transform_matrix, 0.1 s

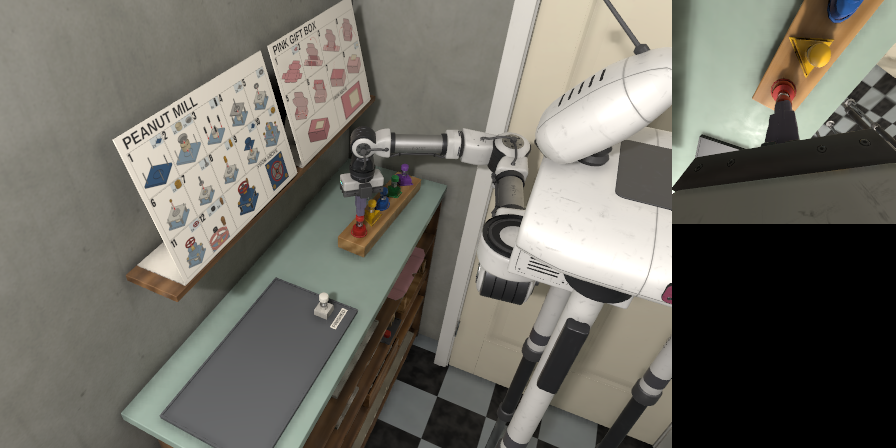R 666 -233 123, 0 -1 -100, -76 -66 0, 0. Base. Camera 233 817 1015, 34 -69 -64, -90 -44 1
matrix: 0.656 -0.755 0.000 0.666 -0.755 -0.656 -0.006 -0.233 0.004 0.004 -1.000 0.123; gripper: 0.000
base: 0.000 0.000 0.000

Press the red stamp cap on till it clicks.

matrix: 0.596 -0.803 0.009 0.663 -0.803 -0.597 -0.006 -0.256 0.011 -0.004 -1.000 0.139
